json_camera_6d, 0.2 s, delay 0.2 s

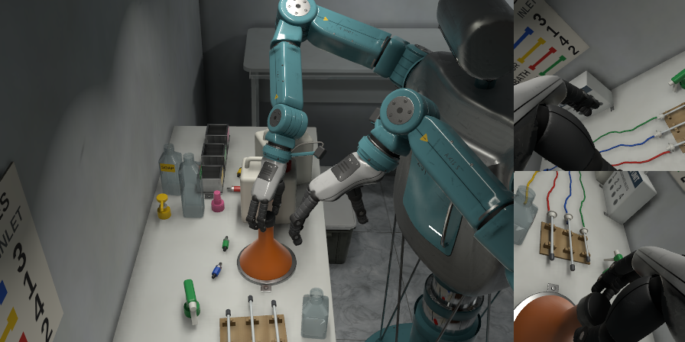R 25 106 1274, 2 79 61, -55 51 -66, 45, tips 15 17 124, 21 77 126, 4 77 126. L 118 88 911, 1 80 60, 95 -19 24, 96, tips 15 12 123, 21 -106 124, 4 -106 125. Base. Camera 1790, -1 -80 -60
{"right": {"position": [0.025, 0.106, 1.274], "rotation": [0.836, 0.323, -0.444, -0.549, 0.514, -0.659], "gripper": 0.045, "thumb": [0.015, 0.017, 0.124], "index": [0.021, 0.077, 0.126], "middle": [0.004, 0.077, 0.126]}, "left": {"position": [0.118, 0.088, 0.911], "rotation": [-0.309, -0.565, 0.765, 0.951, -0.192, 0.242], "gripper": 0.096, "thumb": [0.015, 0.012, 0.123], "index": [0.021, -0.106, 0.124], "middle": [0.004, -0.106, 0.125]}, "base": [0.000, 0.000, 0.000]}

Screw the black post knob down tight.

{"right": {"position": [0.023, 0.106, 1.273], "rotation": [0.969, 0.136, -0.206, -0.247, 0.585, -0.773], "gripper": 0.045, "thumb": [0.015, 0.016, 0.124], "index": [0.021, 0.077, 0.126], "middle": [0.004, 0.077, 0.126]}, "left": {"position": [0.118, 0.088, 0.911], "rotation": [-0.309, -0.565, 0.765, 0.951, -0.192, 0.242], "gripper": 0.096, "thumb": [0.015, 0.012, 0.123], "index": [0.021, -0.106, 0.124], "middle": [0.004, -0.106, 0.125]}, "base": [0.000, 0.000, 0.000]}
